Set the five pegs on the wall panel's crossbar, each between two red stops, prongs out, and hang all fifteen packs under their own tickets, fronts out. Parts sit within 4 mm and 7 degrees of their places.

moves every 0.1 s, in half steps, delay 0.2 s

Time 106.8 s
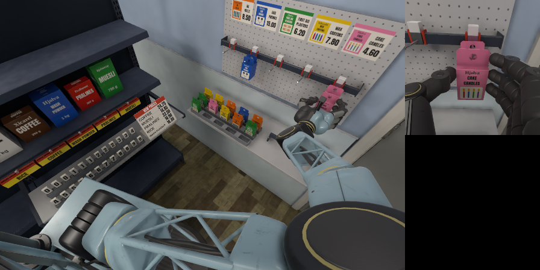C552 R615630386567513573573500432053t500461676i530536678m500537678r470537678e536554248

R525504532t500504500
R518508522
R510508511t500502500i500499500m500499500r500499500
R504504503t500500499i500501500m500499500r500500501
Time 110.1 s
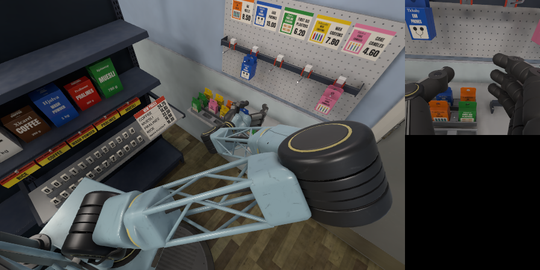C552 R551653407567513573574500433063t500456676i530542678m500542678r470542678e545563281

R395540550e504562619
R395538548e496564621
R393536549e488566623
R395538550498500501500e478568621
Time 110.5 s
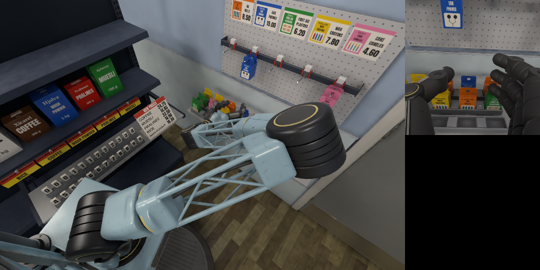C552 R530661417567513573574500433063t500456676i530542678m500542678r470542678e548575304

R397542554
R400546555
R403552557
R410556561
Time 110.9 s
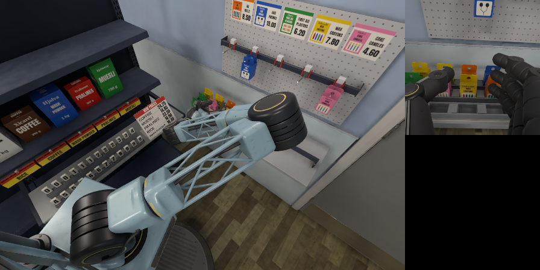C552 R509669428567514573574500433063t500456676i530542678m500542678r470542678e544589328

R416560564
R420564564e445580590
R423566565e441578583
R427564564e439572575
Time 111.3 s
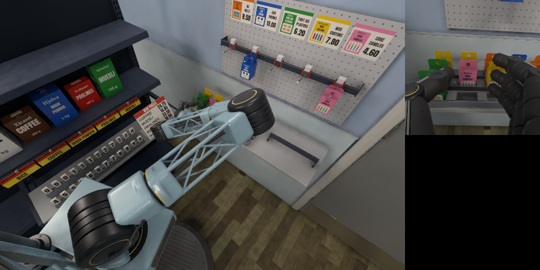C552 R492680441567514573574500433063t500456676i530542678m500542678r470542678e535603351

R432558561e441564565
R449546546
R467532528
R484516513
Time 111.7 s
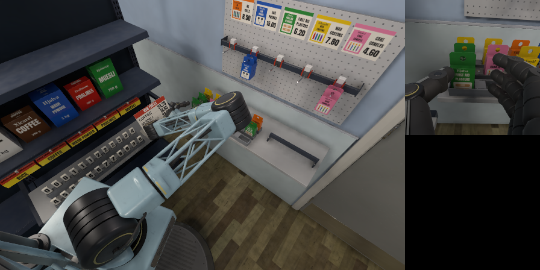C552 R477693454567514573574500432063t500456676i530542678m500542678r470542678e522619367

hold
hold
hold
hold
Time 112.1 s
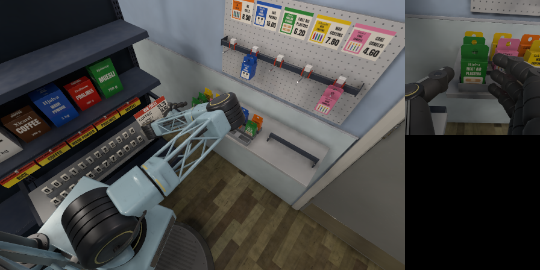C552 R474696456567514573574500433063t500456676i530542678m500542678r470542678e518623371

R511504508
R521508514500498500500
R527508522
R524506521
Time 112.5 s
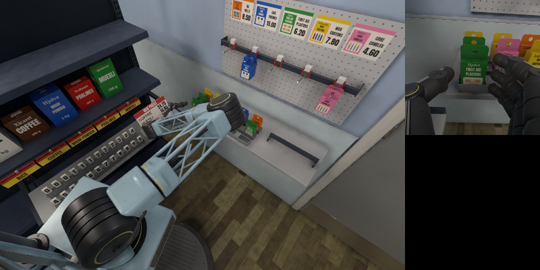C552 R476696457566514573574500433063t500456676i530542678m500542678r470542678e518623371

R521502521e513502489
R517500516e510504493
R512498510e504500494
hold
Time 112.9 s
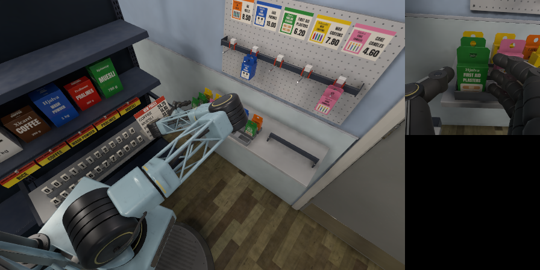C552 R480698461566514574575500433063t500456676i530542678m500542678r470542678e520622369

hold
Rt500502500i500498500m500498500r500499500
R500500500t500505500i500495500m500494500r500495500
hold
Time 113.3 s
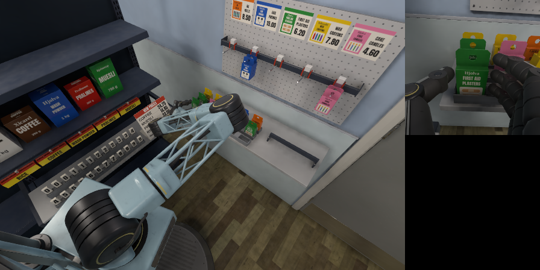C552 R481697462566514574575500433063t500456676i530542678m500542678r470542678e521622369

Rt500504500i500495500r500495500
R500500500t500503499i500498499m500498499r500499500
Rt500506499i500497499m500497499r500498500
Rt500509498i500496499m500496499r500497499
hold
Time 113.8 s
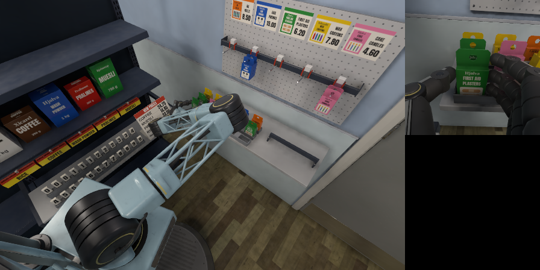C552 R481697462566514574575500433054t500460676i530537678m500537678r470537678e521622369

Rm500495499r500496499
Ri500496500
Rt500506499
hold
R500490500m500496500r500497500
R500472500t500505500
R499448498
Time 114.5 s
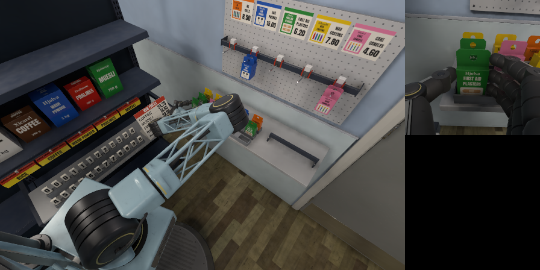C552 R481697462566514574575500433051t500462675i530536678m500537678r470537678e521622369

R498428496i500497499m500497499
R506412490t500504499i500498499r500498499
R521402480t500503499i500499500m500498500r500499500
R545404469m500499500e545426442
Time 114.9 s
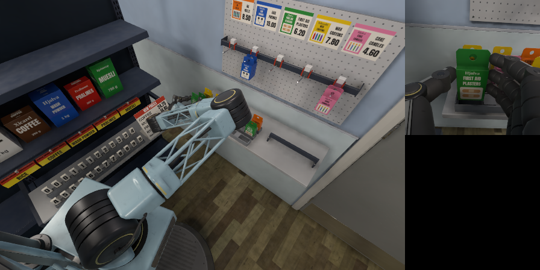C552 R481686462566514574575500434052t500461676i530536678m500536678r470537678e522616367

R568418461
R588436456m500498500
R595444453t500504499i500498499m500497499
R597446452
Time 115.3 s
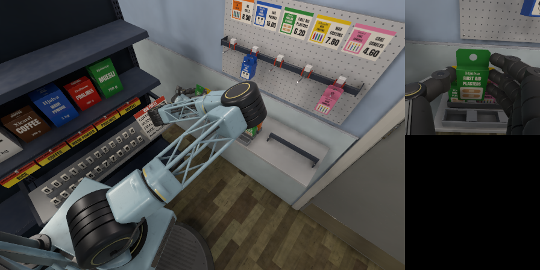C552 R491669455566514574575500433052t500461676i530537678m500537678r470537678e530601357

R597446453e550442394
R597448453r500497500
R597448452t500505499i500497500
R597448452t500506499r500497499
